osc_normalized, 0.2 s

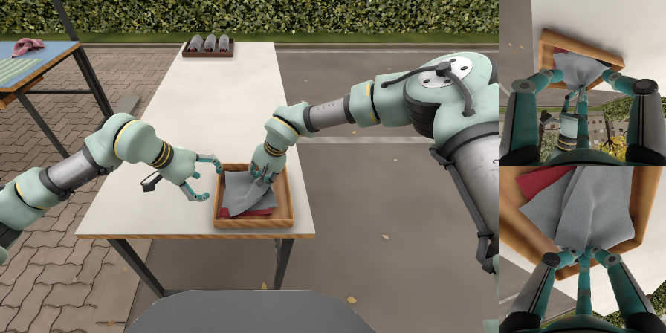R 599 -33 889, 24 19 -95, 73 61 31, 0, tips 0 -8 148, 7 5 149, -4 6 148. L 526 119 950, 30 -46 -84, 60 77 -21, 67, tips 0 42 147, 36 -20 147, -36 -21 147. Base. Head 0 45. Camera 108 1 1422, 70 0 -71, 0 -100 0

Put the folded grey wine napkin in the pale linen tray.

[0.011, 0.006, 0.002, 0.006, 0.001, -0.014, 0.82, 0.000, 0.000, 0.000, 0.000, 0.000, 0.000, 0.000, 0.000, 0.000, 0.000, 0.000, 0.000, 0.000, 0.000, 0.000, 0.06, 0.000, 0.000, 0.000, 0.000, 0.000, 0.000, 0.000, 0.000, 0.000, 0.000, 0.000, 0.000, 0.000, 0.000]
